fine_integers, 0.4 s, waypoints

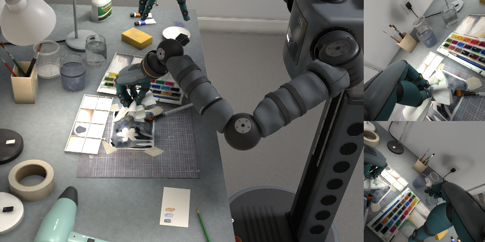R 434 -157 255, 0 0 -100, 100 0 0, 96, tips 15 -12 123, 21 106 124, 4 106 125, -13 107 122, -28 104 102. L 514 22 107, -2 -2 -100, -84 54 1, 0, tips 15 -37 125, 22 -50 126, 4 -48 125, -12 -47 122, -28 -49 110. Camera 536 1103 956, -11 -76 -65, -99 7 8
43418,-15731,25510,-22216,-22204,35,9600,1494,-1204,12306,2112,10564,12424,394,10632,12533,-1255,10667,12163,-2813,10436,10223,51406,2233,10711,14989,-27326,101,0,1484,-3716,12456,2175,-4981,12552,405,-4803,12548,-1247,-4715,12200,-2808,-4863,10960

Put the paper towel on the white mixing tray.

43422,-15748,25503,-22218,-22211,25,9600,1492,-1200,12307,2112,10562,12425,393,10631,12533,-1256,10666,12164,-2814,10435,10224,60807,218,9756,18584,-24781,561,0,2185,-8095,9824,1762,-2340,11139,515,-3570,11842,-1245,-4747,12195,-2800,-4860,10960
